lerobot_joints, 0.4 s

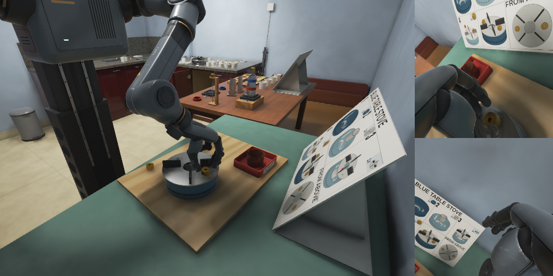R joints 110 35 -66 66 -103 90 -126, 598 68 558, 0 0 -100, 100 0 0, 96, tips 17 -13 122, 29 106 123, 6 107 125, -18 107 121. L joints 87 11 -110 77 73 -86 152, 564 -17 102, 0 1 -100, -46 -89 0, 27, tips 17 -25 123, 25 -69 124, 6 -69 124, -13 -40 67. Torso joints 779. Camera 823 -386 424, -50 73 -47, 83 56 -1
{"right_j1.pos": 110.4, "right_j2.pos": 35.1, "right_j3.pos": -65.6, "right_j4.pos": 66.1, "right_j5.pos": -103.3, "right_j6.pos": 90.1, "right_j7.pos": -126.0, "right_grip.pos": 100, "right_thumb_x.pos": 16.8, "right_thumb_y.pos": -12.7, "right_thumb_z.pos": 121.9, "right_index_x.pos": 29.1, "right_index_y.pos": 106.0, "right_index_z.pos": 123.5, "right_middle_x.pos": 5.6, "right_middle_y.pos": 107.0, "right_middle_z.pos": 124.6, "right_ring_x.pos": -18.0, "right_ring_y.pos": 106.8, "right_ring_z.pos": 121.1, "left_j1.pos": 86.8, "left_j2.pos": 11.5, "left_j3.pos": -109.5, "left_j4.pos": 77.2, "left_j5.pos": 73.2, "left_j6.pos": -85.7, "left_j7.pos": 152.0, "left_grip.pos": 29, "left_thumb_x.pos": 17.1, "left_thumb_y.pos": -24.9, "left_thumb_z.pos": 122.9, "left_index_x.pos": 25.5, "left_index_y.pos": -68.5, "left_index_z.pos": 124.4, "left_middle_x.pos": 5.6, "left_middle_y.pos": -69.1, "left_middle_z.pos": 124.1, "left_ring_x.pos": -13.1, "left_ring_y.pos": -40.0, "left_ring_z.pos": 66.6, "t1.pos": 779.0}

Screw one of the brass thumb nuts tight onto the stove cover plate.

{"right_j1.pos": 110.4, "right_j2.pos": 35.1, "right_j3.pos": -65.6, "right_j4.pos": 66.2, "right_j5.pos": -103.3, "right_j6.pos": 90.0, "right_j7.pos": -126.0, "right_grip.pos": 100, "right_thumb_x.pos": 16.8, "right_thumb_y.pos": -12.7, "right_thumb_z.pos": 121.9, "right_index_x.pos": 29.1, "right_index_y.pos": 105.9, "right_index_z.pos": 123.5, "right_middle_x.pos": 5.6, "right_middle_y.pos": 107.0, "right_middle_z.pos": 124.6, "right_ring_x.pos": -18.0, "right_ring_y.pos": 106.8, "right_ring_z.pos": 121.1, "left_j1.pos": 85.7, "left_j2.pos": 9.1, "left_j3.pos": -108.0, "left_j4.pos": 72.6, "left_j5.pos": 75.9, "left_j6.pos": -88.6, "left_j7.pos": 154.1, "left_grip.pos": 29, "left_thumb_x.pos": 17.2, "left_thumb_y.pos": -24.7, "left_thumb_z.pos": 122.9, "left_index_x.pos": 25.3, "left_index_y.pos": -68.6, "left_index_z.pos": 124.4, "left_middle_x.pos": 5.6, "left_middle_y.pos": -69.2, "left_middle_z.pos": 124.1, "left_ring_x.pos": -13.2, "left_ring_y.pos": -40.6, "left_ring_z.pos": 65.9, "t1.pos": 778.9}
